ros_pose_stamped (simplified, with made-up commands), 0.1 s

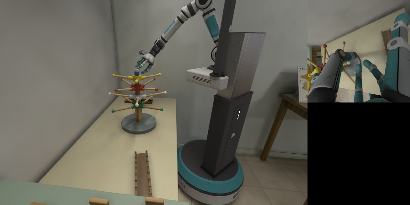R 476 408 324, 13 63 -76, -37 -69 -63, 26, tips 0 -21 147, 110 -35 132, 12 17 147, -12 17 146, -113 -36 129. Base. Camera -560 1008 576, 75 -52 -41, -57 -82 0
pose: {position: {x: 0.4764, y: 0.4084, z: 0.3242}, orientation: {x: -0.918, y: 0.198, z: 0.003, w: 0.343}}
gripper: {position: 0.0255}
thumb: {thumb_x: 0.0000, thumb_y: -0.0207, thumb_z: 0.1466}
index: {index_x: 0.1102, index_y: -0.0354, index_z: 0.1317}
middle: {middle_x: 0.0121, middle_y: 0.0166, middle_z: 0.1467}
ring: {ring_x: -0.0125, ring_y: 0.0169, ring_z: 0.1462}
little: {little_x: -0.1128, little_y: -0.0365, little_z: 0.1291}
base: {forward: 0.0000, left: 0.0000, turn_left: 0.000}

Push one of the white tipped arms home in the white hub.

pose: {position: {x: 0.4448, y: 0.4201, z: 0.3262}, orientation: {x: -0.923, y: 0.164, z: 0.025, w: 0.346}}
index: {index_x: 0.1135, index_y: -0.0364, index_z: 0.1284}
middle: {middle_x: 0.0121, middle_y: 0.0168, middle_z: 0.1466}
ring: {ring_x: -0.0127, ring_y: 0.0170, ring_z: 0.1462}
little: {little_x: -0.1124, little_y: -0.0362, little_z: 0.1294}
base: {forward: 0.0000, left: 0.0001, turn_left: 0.000}
